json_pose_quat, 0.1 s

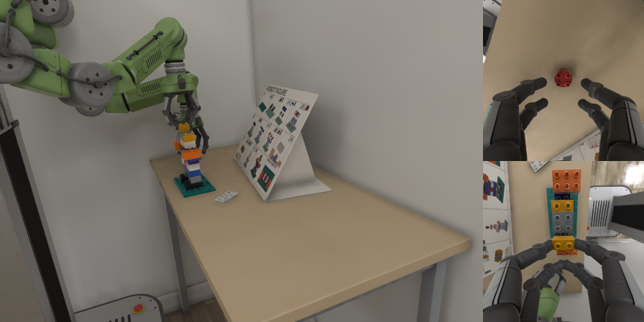R 381 14 187, -1 0 -100, -100 -1 1, 24, tips 18 -20 145, 18 21 145, -18 5 145, -18 -4 145. L 441 174 46, 0 0 -100, 85 53 0, 50, tips 19 33 146, 18 -33 147, -18 -33 146, -18 32 146. Base. Camera 199 -948 363, 34 89 -31, 92 -38 -8
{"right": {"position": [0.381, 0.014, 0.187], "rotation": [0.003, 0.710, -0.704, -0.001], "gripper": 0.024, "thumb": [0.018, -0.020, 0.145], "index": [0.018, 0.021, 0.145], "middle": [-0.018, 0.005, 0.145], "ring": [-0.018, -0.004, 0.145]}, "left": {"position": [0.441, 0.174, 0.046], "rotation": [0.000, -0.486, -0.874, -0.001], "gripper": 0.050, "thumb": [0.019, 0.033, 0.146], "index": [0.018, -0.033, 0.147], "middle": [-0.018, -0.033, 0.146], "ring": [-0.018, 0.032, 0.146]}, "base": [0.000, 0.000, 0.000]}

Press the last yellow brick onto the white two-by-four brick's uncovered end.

{"right": {"position": [0.381, 0.015, 0.178], "rotation": [0.001, 0.711, -0.704, -0.003], "gripper": 0.009, "thumb": [0.018, 0.012, 0.128], "index": [0.019, -0.025, 0.117], "middle": [-0.018, -0.037, 0.110], "ring": [-0.018, 0.038, 0.110]}, "left": {"position": [0.440, 0.174, 0.047], "rotation": [0.000, -0.486, -0.874, -0.002], "gripper": 0.051, "thumb": [0.019, 0.034, 0.146], "middle": [-0.018, -0.033, 0.147], "ring": [-0.018, 0.033, 0.147]}}
